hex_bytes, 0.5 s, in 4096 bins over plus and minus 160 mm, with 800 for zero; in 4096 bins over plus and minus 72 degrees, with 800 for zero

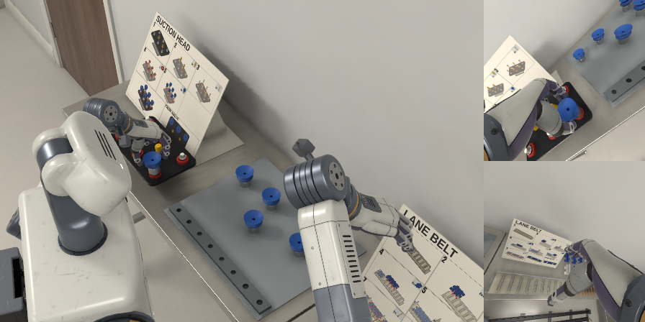R 180 926 737, 0 100 0, 96 0 28, 96, tips 15 -12 123, 21 106 124, 4 106 125, -13 107 122, -28 104 102. L -284 1322 1363, 0 100 0, -88 0 -47, 53, tips 15 -13 124, 23 -81 126, 7 -80 125, -10 -40 66, -21 -39 59. Base. Camera 1445, -2 70 71, 100 3 0

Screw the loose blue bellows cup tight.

800800800800800800000800800800800800800800800800800800800800800800805803896802805802B7980C7B27F680182A7F48008237F68008017D880A8007D9800800800
